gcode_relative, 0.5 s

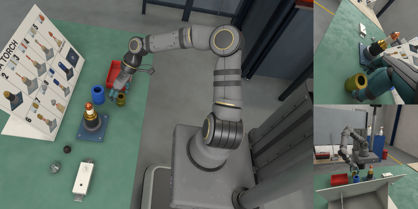R 404 -200 56, 0 0 -100, 60 80 0, 52, tips 13 7 105, 18 72 105, 3 71 105. Base. Camera 304 345 815, -5 -57 -82, -99 -9 12

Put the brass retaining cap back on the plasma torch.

G91 G1 X-1.0 Y0.3 Z-11.5 A0.0 B0.0 C0.0 S34.3
M100 (thumb) 0.1 6.9 0.0
M100 (index) 0.0 -8.5 0.0
M100 (middle) 0.0 -7.7 0.1
